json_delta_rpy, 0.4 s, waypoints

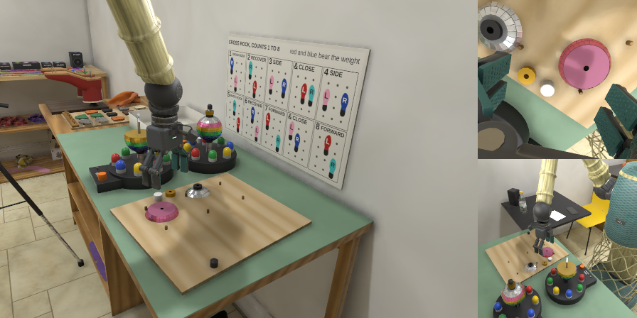R 630 -202 915, 0 1 -100, -95 -31 -1, 104. Camera 214 -872 1305, 66 64 -39, 71 -70 5

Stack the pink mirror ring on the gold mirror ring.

{"arm": {"position": {"x": -35.4, "y": -27.8, "z": -34.7}, "rotation": {"roll": -0.4, "pitch": 0.2, "yaw": -8.7}}}
